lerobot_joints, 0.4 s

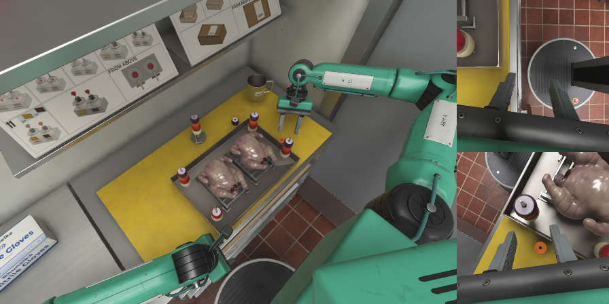R joints 92 82 -102 106 -68 87 -106, 437 -442 154, -26 34 -90, 79 61 0, 48. L joints 83 31 -110 138 -117 54 12, 300 6 91, -7 -43 -90, -98 17 0, 49. Torso joints 746. Base. Camera 212 73 856, 38 -36 -86, -69 -72 0
{"right_j1.pos": 92.1, "right_j2.pos": 81.9, "right_j3.pos": -101.7, "right_j4.pos": 106.0, "right_j5.pos": -68.0, "right_j6.pos": 87.1, "right_j7.pos": -106.0, "right_grip.pos": 44, "left_j1.pos": 83.0, "left_j2.pos": 31.3, "left_j3.pos": -109.8, "left_j4.pos": 138.2, "left_j5.pos": -117.5, "left_j6.pos": 54.2, "left_j7.pos": 12.2, "left_grip.pos": 45, "t1.pos": 746.0, "forward.pos": 0.0, "left.pos": 0.0, "turn_left.pos": 0.0}

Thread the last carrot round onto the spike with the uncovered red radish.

{"right_j1.pos": 84.5, "right_j2.pos": 85.7, "right_j3.pos": -103.7, "right_j4.pos": 100.4, "right_j5.pos": -67.5, "right_j6.pos": 67.9, "right_j7.pos": -87.9, "right_grip.pos": 44, "left_j1.pos": 83.0, "left_j2.pos": 31.4, "left_j3.pos": -109.8, "left_j4.pos": 138.2, "left_j5.pos": -117.5, "left_j6.pos": 54.2, "left_j7.pos": 12.1, "left_grip.pos": 45, "t1.pos": 746.1, "forward.pos": -0.1, "left.pos": 0.0, "turn_left.pos": 0.0}
